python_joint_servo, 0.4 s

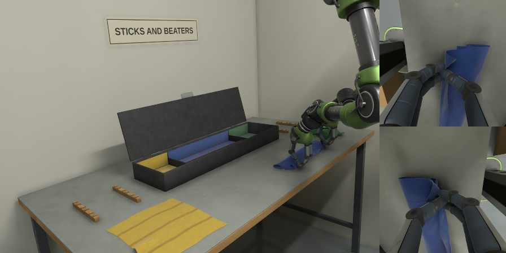R joints -29 -37 118 -28 -45 -137, 289 -155 829, 7 0 -100, -100 0 -7, 0, tips 0 1 143, 12 1 145, -12 2 145. L joints -41 -35 117 -35 -51 -124, 278 124 825, 7 0 -100, 100 0 7, 0, tips 0 4 146, 12 -5 147, -12 -4 147. Torso joints 716. Base. Camera -282 1231 1295, 72 -66 -24, -69 -72 -8
right.servo_j([-0.498, -0.641, 2.062, -0.496, -0.780, -2.400])
right.gripper.move(0.000)
right.move_thumb(0.000, 0.001, 0.143)
right.move_index(0.012, 0.001, 0.145)
right.move_middle(-0.012, 0.002, 0.145)
left.servo_j([-0.712, -0.615, 2.041, -0.618, -0.894, -2.170])
left.gripper.move(0.000)
left.move_thumb(0.000, 0.004, 0.146)
left.move_index(0.012, -0.005, 0.147)
left.move_middle(-0.012, -0.004, 0.147)
torso.move(0.716)
base.move(0.000, 0.000, 0.000)

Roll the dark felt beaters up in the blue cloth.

right.servo_j([-0.497, -0.642, 2.064, -0.487, -0.788, -2.407])
right.move_thumb(0.000, -0.006, 0.143)
right.move_index(0.012, 0.006, 0.144)
right.move_middle(-0.012, 0.007, 0.144)
left.servo_j([-0.713, -0.615, 2.043, -0.609, -0.901, -2.174])
left.move_thumb(0.000, 0.005, 0.143)
left.move_index(0.012, -0.006, 0.145)
left.move_middle(-0.012, -0.006, 0.145)
